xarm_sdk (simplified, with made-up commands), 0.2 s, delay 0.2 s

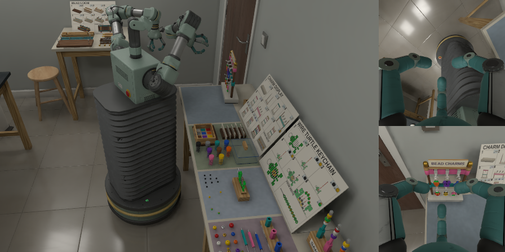R 512 -7 1136, 76 -53 -38, -65 -61 -46, 47, tips 0 -31 132, 27 16 132, -27 16 133. L 328 318 1036, 0 0 -100, 76 -65 0, 40, tips 0 28 133, 24 -14 132, -24 -14 132. Base. Camera -648 -1375 1867, 48 63 -61, 81 -59 3
right.set_servo_cartesian([512.3, -7.5, 1135.6, -129.2, -53.4, -91.5])
right.set_gripper_position(282)
right.move_thumb(0.0, -31.5, 132.2)
right.move_index(27.4, 16.0, 132.3)
right.move_middle(-27.2, 15.6, 132.5)
left.set_servo_cartesian([327.7, 318.4, 1035.6, -179.9, 0.2, 49.8])
left.set_gripper_position(239)
left.move_thumb(0.0, 27.8, 133.1)
left.move_index(24.4, -13.6, 132.4)
left.move_middle(-24.4, -14.1, 132.3)
base.move(0.0, 0.0, 0.0)

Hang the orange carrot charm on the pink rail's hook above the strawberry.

finish()
